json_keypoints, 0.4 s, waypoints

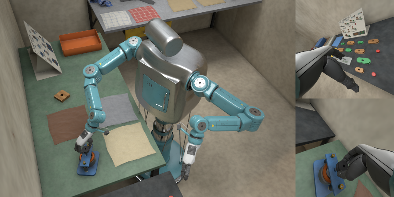R 601 -80 154, 0 1 -100, 98 -18 0, 31, tips 13 22 124, 19 68 125, 3 67 125. L 400 430 332, 0 0 -100, -88 -47 0, 96, tips 15 12 123, 21 -106 124, 4 -106 125. Base. Camera 1042 723 1512, -52 -44 -73, -67 74 3
{"right": {"points": [600.7, -80.8, 274.5, 576.2, -75.7, 154.4, 626.2, -84.7, 154.6], "thumb": [13.3, 21.8, 124.2], "index": [19.3, 68.3, 125.4], "middle": [3.2, 67.0, 125.1]}, "left": {"points": [399.7, 430.2, 452.5, 348.8, 403.0, 332.3, 451.3, 457.3, 332.6], "thumb": [15.2, 12.0, 123.1], "index": [21.2, -105.7, 124.2], "middle": [4.1, -106.2, 125.3]}, "base": [0.0, 0.0, 0.000]}

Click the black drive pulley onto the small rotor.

{"right": {"points": [602.8, -80.2, 261.5, 585.3, -76.4, 141.5, 621.5, -82.9, 141.6], "thumb": [16.8, 59.7, 110.3], "index": [19.7, 42.9, 116.1], "middle": [4.8, 55.8, 120.8]}, "left": {"points": [399.4, 430.0, 452.1, 347.9, 403.5, 332.0, 451.1, 456.5, 332.1]}}
